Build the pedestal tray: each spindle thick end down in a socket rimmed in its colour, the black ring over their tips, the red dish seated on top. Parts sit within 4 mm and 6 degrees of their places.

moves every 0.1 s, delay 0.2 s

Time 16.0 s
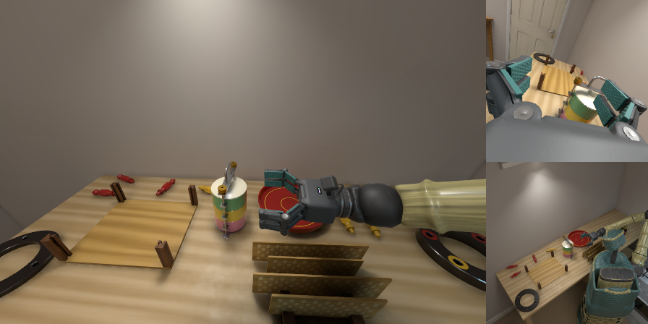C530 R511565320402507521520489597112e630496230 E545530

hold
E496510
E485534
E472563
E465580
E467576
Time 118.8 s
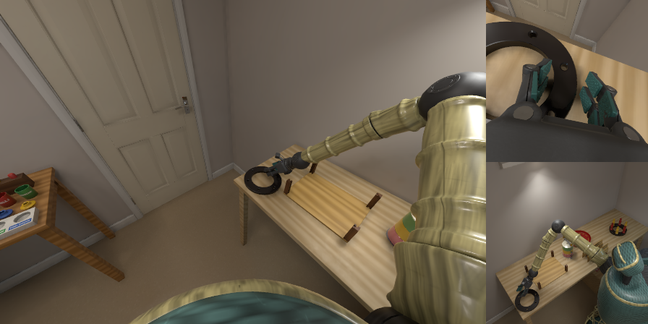C540 R544668430454572552575500566045e621535342 E492540

R499500500500500500490
R499498500500500500490
R500487501
R501473502
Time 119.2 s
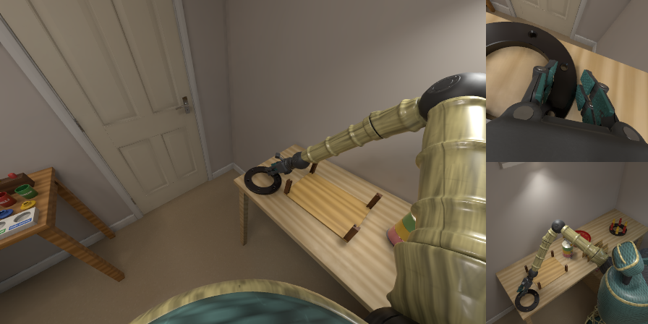C540 R544668430454572552575500566045e621535342 E492540

R502458507
R504448513
R506443516
R506442516
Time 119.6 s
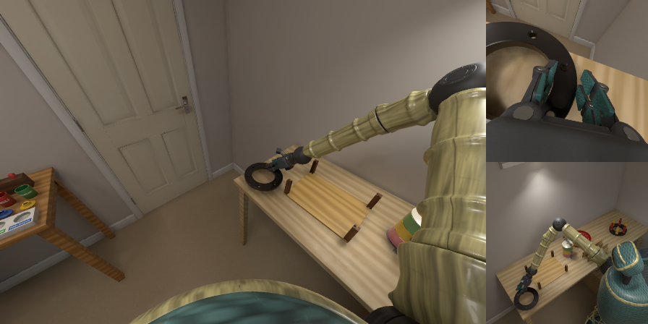C540 R545656432454572552575499566045e622525337 E492540

R505442515e505476480
R504441515e505478480
R504441514e503480482
R505442514e502481483
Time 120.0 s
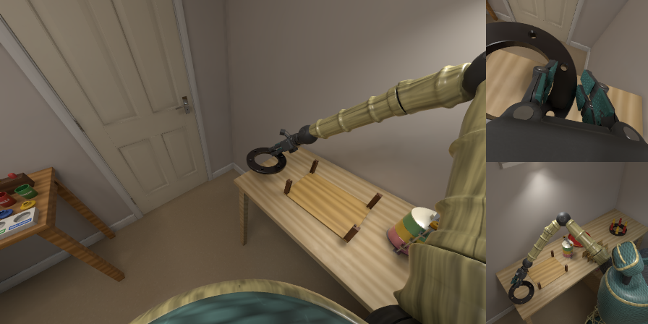C540 R547631439454572552575500566045e623514328 E492540

R505443515e502484485
R504446515e501487488
R504454514e500490491
R504464513e499494495
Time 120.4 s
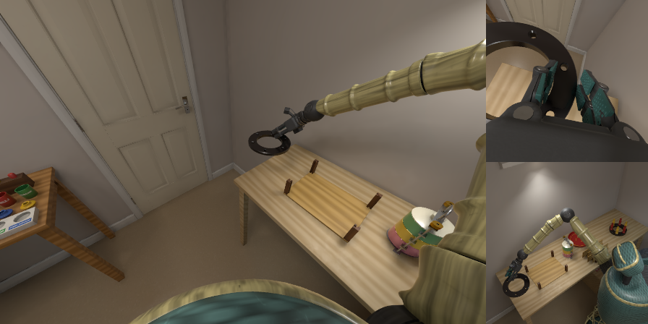C540 R550606445454572552575500567045e624506321 E492540

R503476512e500498499
R502487509e500501502
R501495505e501502501
Re501502500
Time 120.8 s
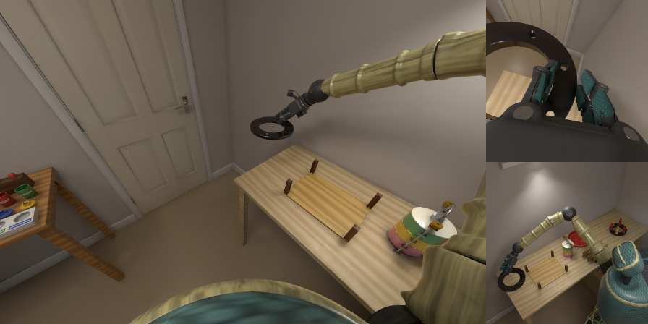C540 R552593451454572552575500566045e623504321 E492540

hold
hold
hold
hold
Re505505500
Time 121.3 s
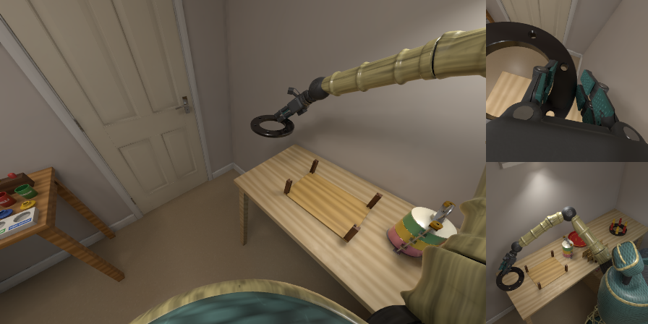C540 R552592452454572552575499566045e623504321 E492540

Re512512500
Re516517501
Re518519501
Re519521501
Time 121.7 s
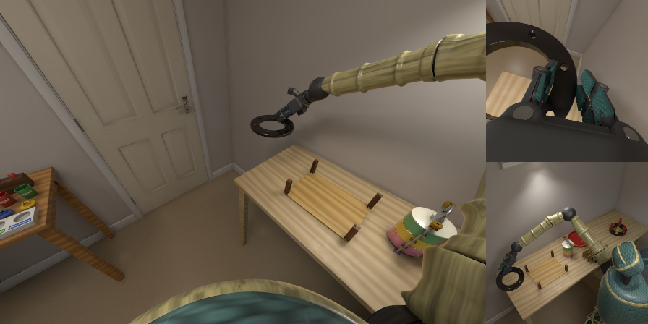C540 R552592452454572552575499566045e626508321 E492540

Re519523501
Re519525501
Re515522502
hold
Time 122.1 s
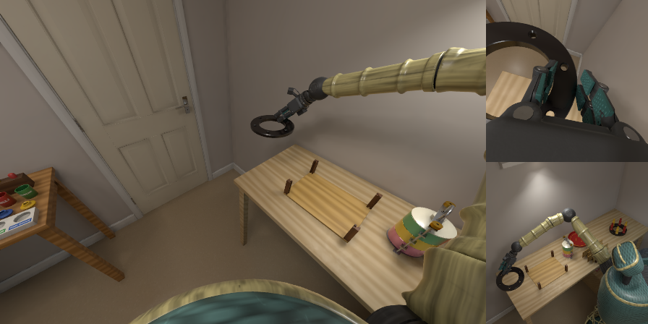C540 R552592452454572552575499566045e634517321 E492540

hold
hold
hold
hold
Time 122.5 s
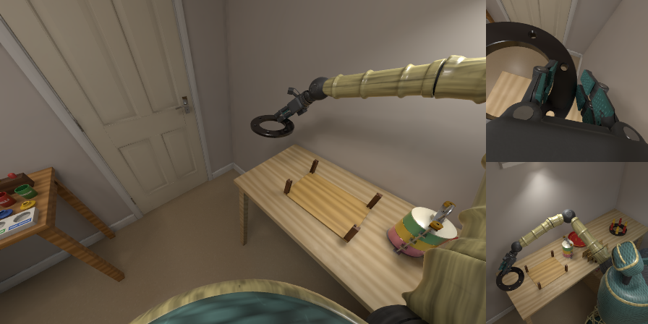C540 R552592452454572552575499566045e636519321 E492540

hold
B500500495
B500500489
B500500482
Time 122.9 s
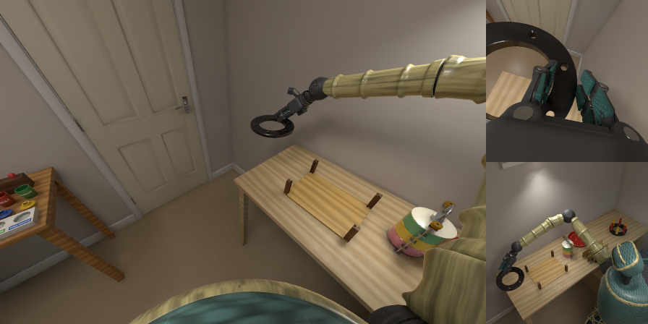C540 R552593452454572552575499566045e635519321 E492540

B500500475
R501499499 B500500468
B500500462
R501498499499501501500 B500500456
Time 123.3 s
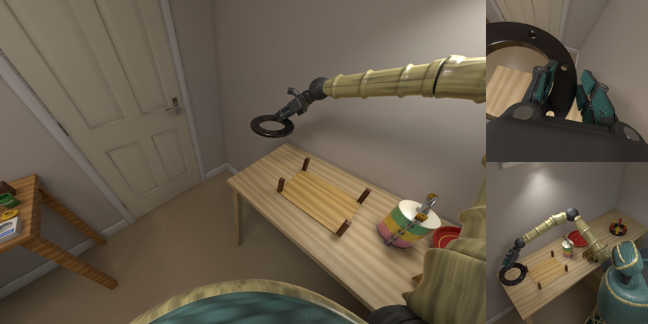C540 R552593452454572552575499566045e636519321 E492540

R501498499 B500500450
B500500445
R500499498 B500500440
R500498498 B500500435
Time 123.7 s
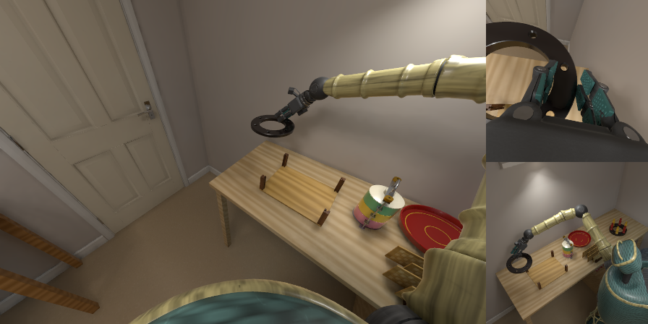C540 R553593452454572552575500566045e636519321 E492540

R500498498 B500500430
B500500426
B500500424
R500498499 B500500421
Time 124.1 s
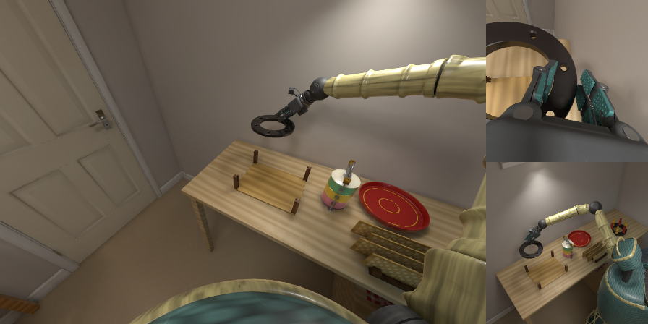C540 R553593451454572552575500566045e636519321 E492540

B500500418
B500500417
B500500416
B500500414
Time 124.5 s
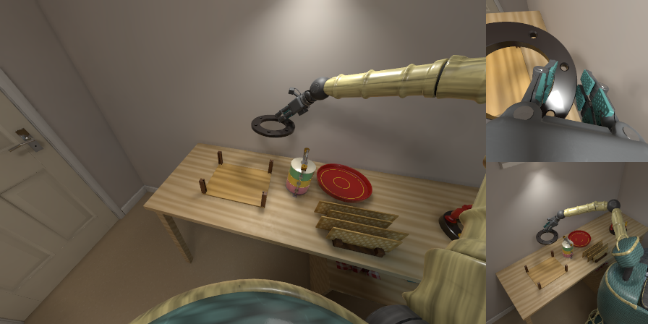C540 R553592451454572552575500566045e636519321 E492540

B500500414
B500500415
B500500416
B500500418
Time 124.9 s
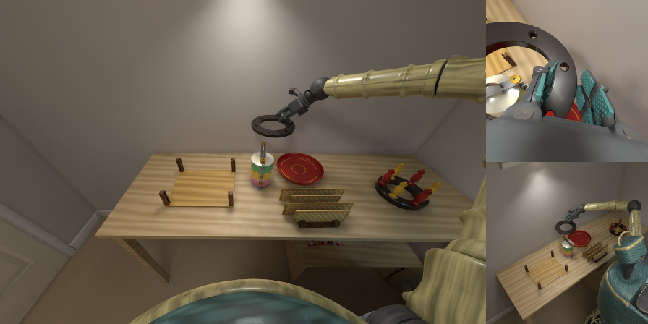C540 R553592451454572552575500566045e636519321 E492540

B500500420
B500500423
B500500425
B500500429
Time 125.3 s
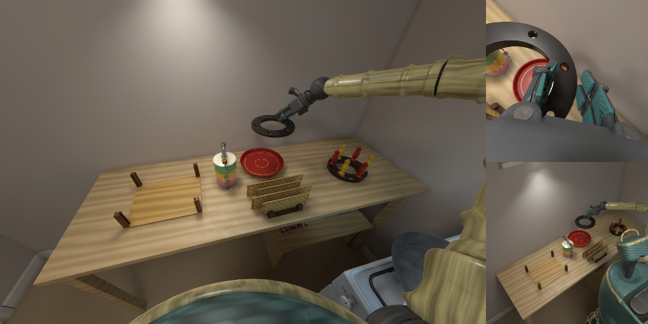C540 R553592451454572552575500566045e636519321 E492540

R498499499 B500500433
B500500438
B500500442
B500500448
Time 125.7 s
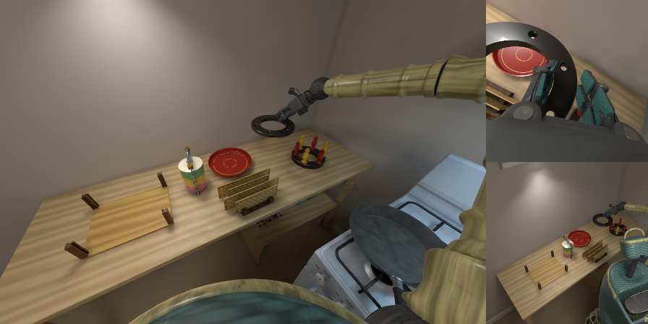C540 R553593451454572552575500566045e636519321 E492540

B500500453
R498499500 B500500459
B500500466
B500500473
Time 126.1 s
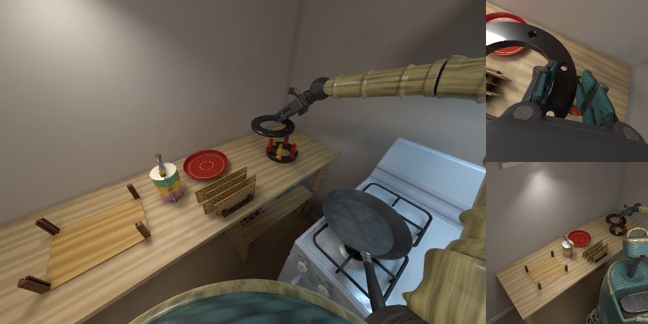C540 R553593452454572552575500566045e636519321 E492540

R497498499 B500500479
B500500485
R497499500 B500500492
hold
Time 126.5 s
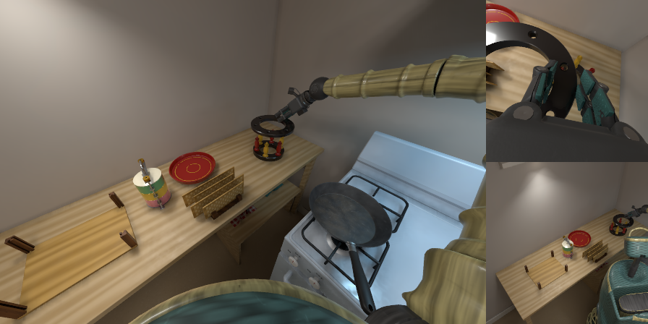C540 R552592452454572552575500566045e635519321 E492540

hold
hold
hold
R500504509e493501507
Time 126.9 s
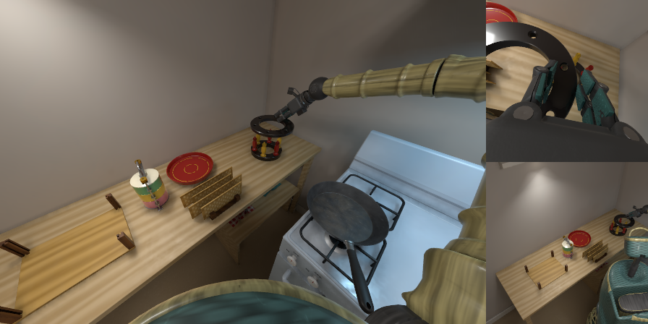C540 R552593452454572552575500566045e635519321 E492540

R501510521e486502515
R501518534e479507524
R503522541
R503526543500499500500
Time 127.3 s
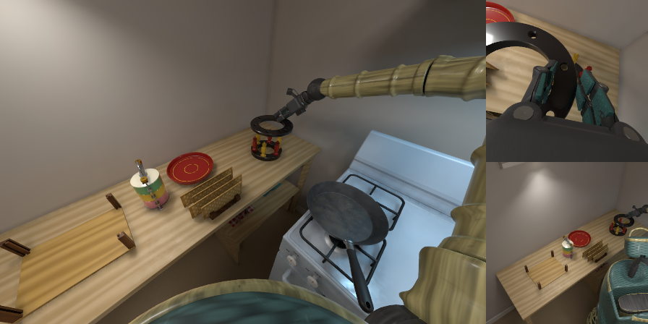C540 R553597460454572552575500566045e629520328 E492540

R504529543
R503532541
R503533540501500501500e483542530
R502533538e482544528
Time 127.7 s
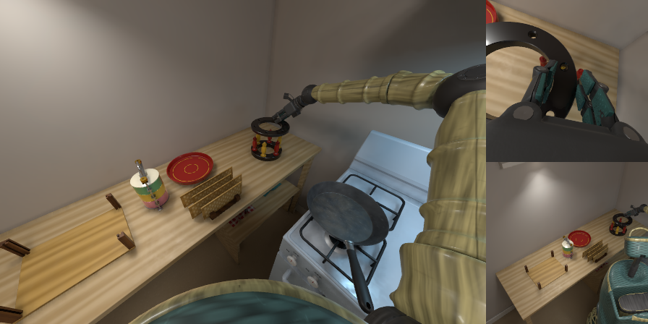C540 R555609479454573551574500567045e621534342 E492540

R503533536e480543526
R502529530
R502523524
R501514516
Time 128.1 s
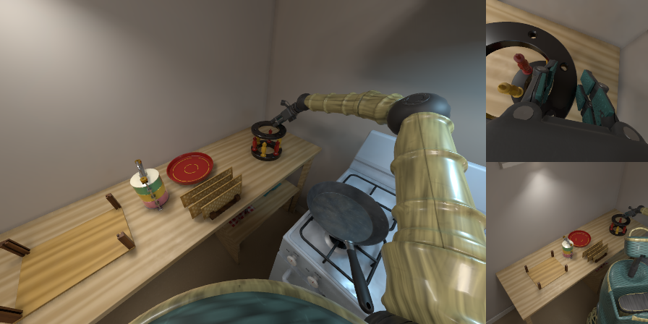C540 R556624494454572551574500567045e612552353 E492540

R500508509
R500503504
hold
R499498499499500501500
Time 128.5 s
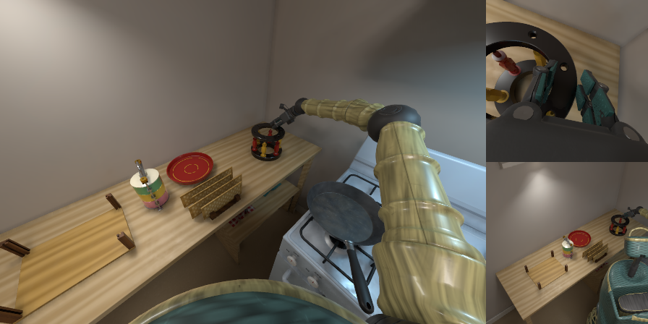C540 R557629500454572552574500567045e607558356 E492540

hold
hold
hold
hold
R500497498
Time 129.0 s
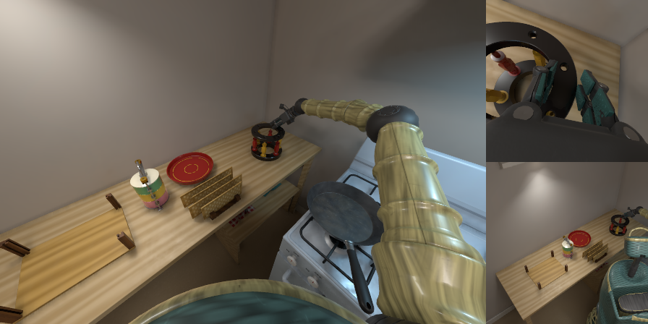C540 R557629500454572552574500567045e607558357 E492540

R501497498
hold
hold
hold
R500503500500500500500
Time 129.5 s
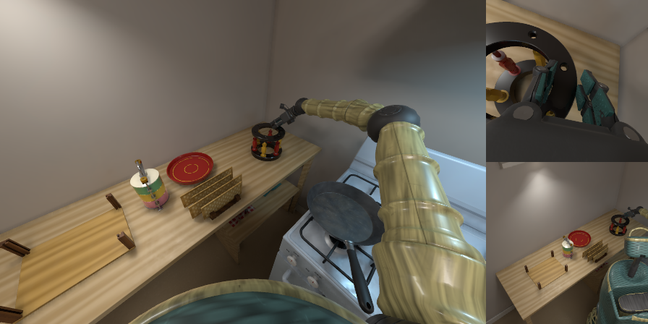C540 R557628500454572552574500567045e608558356 E492540

R501507501
R500509501500500500500
R499509500
R499507499
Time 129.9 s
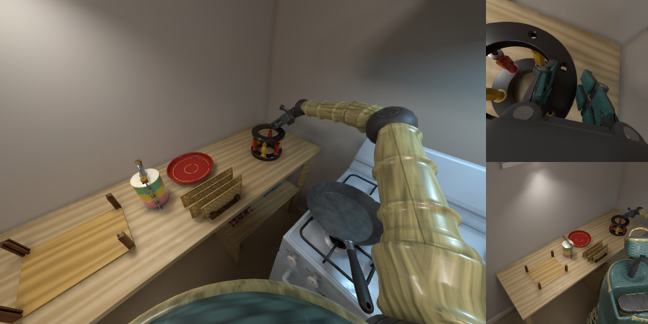C540 R557632500454572552574500567045e607560357 E492540

R500506499
R500506499
R500506499
R500505499
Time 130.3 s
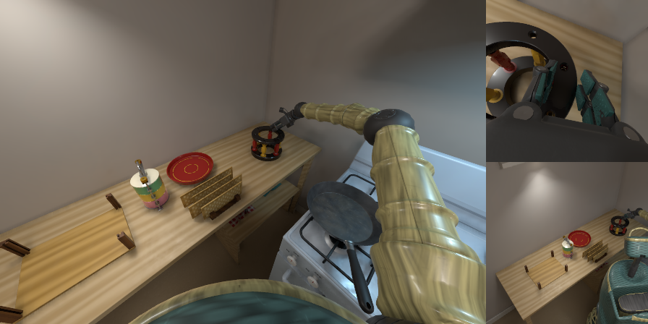C540 R557635500454572552574499567045e607562357 E492540

R500504499
hold
R499499499
hold
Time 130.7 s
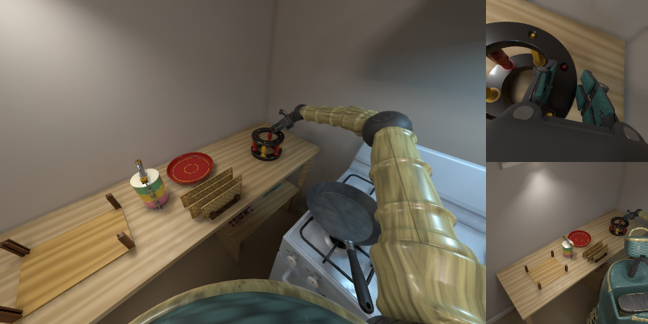C540 R557637500454572552575500567045e607563358 E492540

hold
hold
R499499500500500499517
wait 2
R500500499
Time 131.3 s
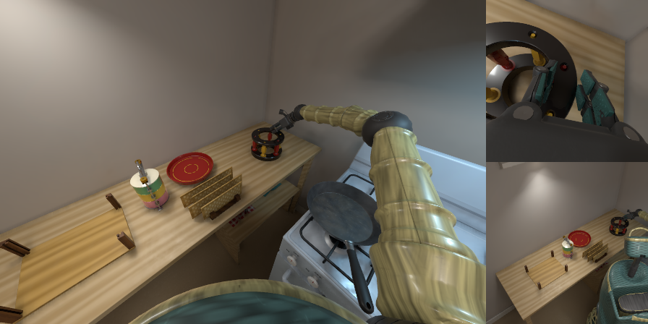C540 R557637501454572552574499567051e606563358 E492540

R500498499500500500484
R499486499
R495474498e503488497
R480466493499498501500e499481497
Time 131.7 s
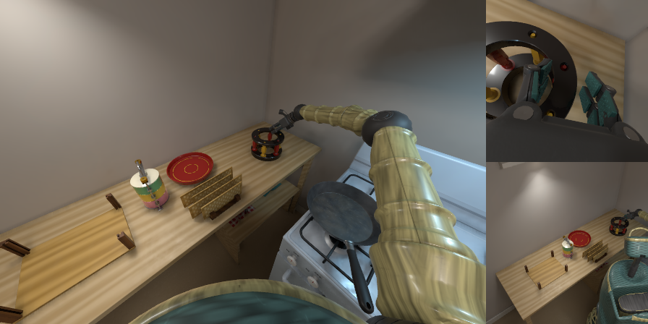C540 R557637500454572552574499567057e606561357 E492540

R462467488497497501500e490476500
R447475485496496501500e484477502
R442487483495495501500e482485503
R441495482495495502500
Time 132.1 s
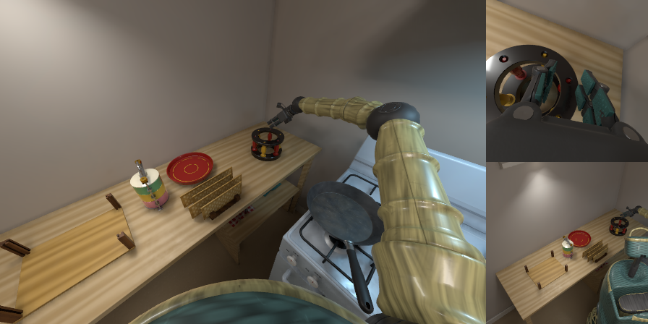C540 R546623497452573549573502569046e603552357 E492540

R441498482495495503500
R439502481495494503500
R437505481495493503500e475505510
R439509482494493503500e475510509
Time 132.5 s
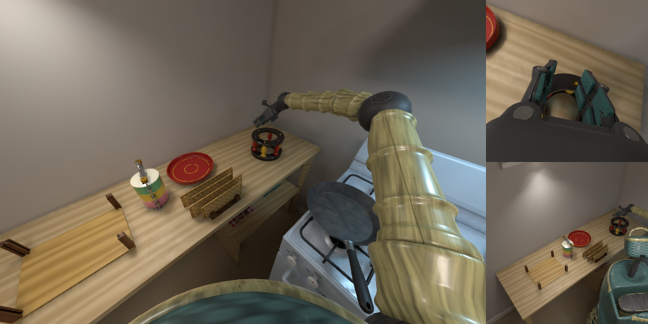C540 R521622490446575540567509574046e594548360 E492540

R440512482494493503500e473511509
R441512482495494504500e472512511
R441515482495494504500e472515509
R442516482496494503500e471517509
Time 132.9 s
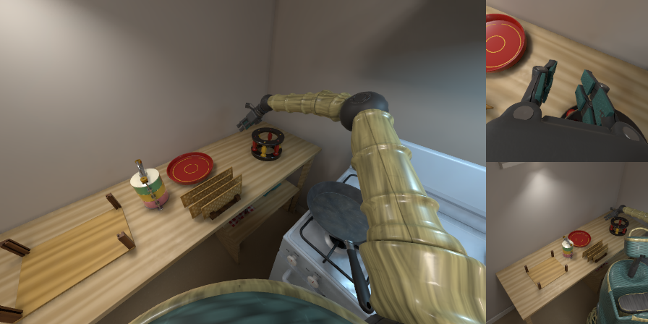C540 R495626482440575528559518579046e582553364 E492540

R443519482496495503500
R444521483496496503500
R445524483497496503500
R447526484e469519505
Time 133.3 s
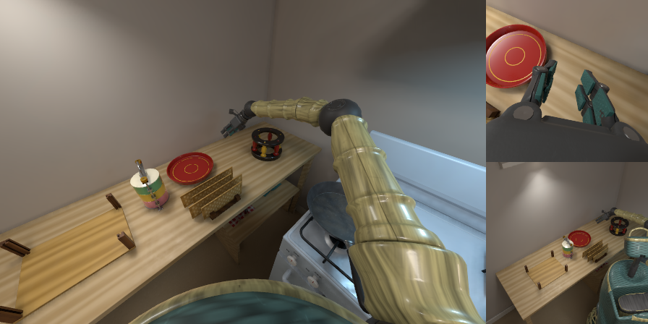C540 R470633475435574518551526582046e568560368 E492540

R451527485499499501500e471521504
R459525487e473517503
R468523490
R479517493
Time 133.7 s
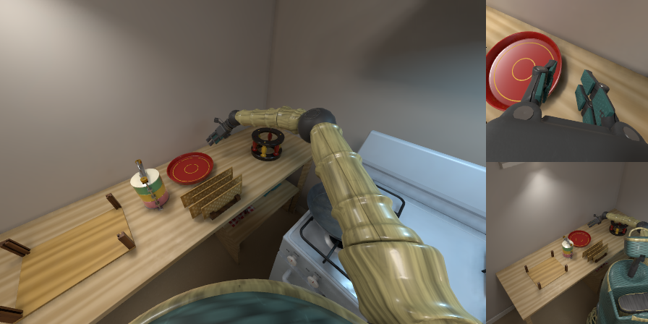C540 R448645468432573513548529583046e555568370 E492540

R488511496
R494504498
R498501499
hold
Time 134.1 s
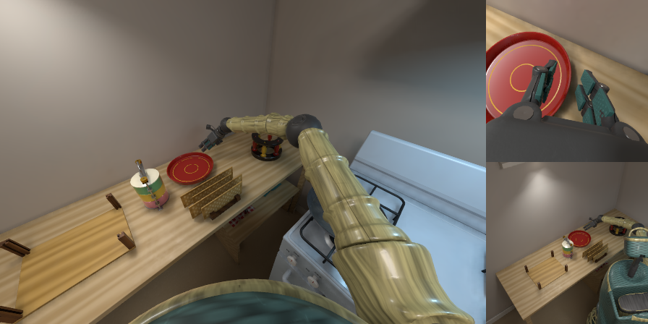C540 R439651466432572514548529583046e550571370 E492540

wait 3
R500500500
R501501501
hold
hold
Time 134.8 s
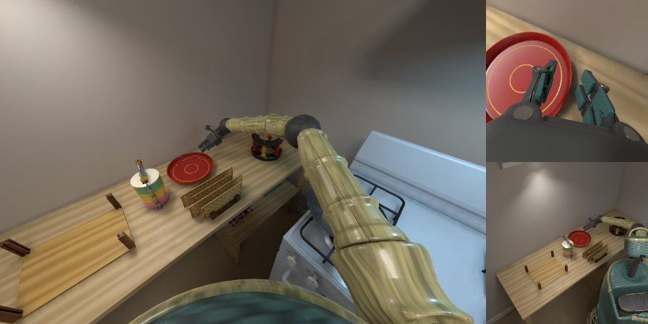C540 R439652466432572514548529583046e550571370 E492540

hold
R495509502
R490519504
R490525504
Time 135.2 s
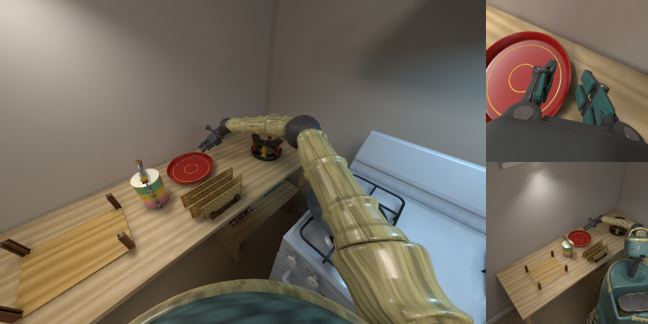C540 R439652466432572514548529583046e548573370 E492540

R494523503501500501500
R498519500
R499513499500500500460
R499507500500500500460
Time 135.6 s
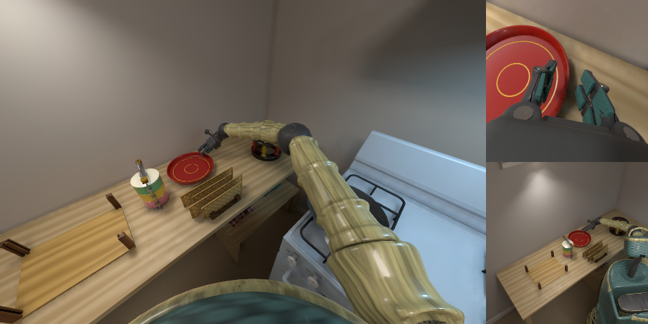C540 R436662468432572514548529583046e544581370 E492540

R499502500500500500460
R501499500500500500468
hold
hold
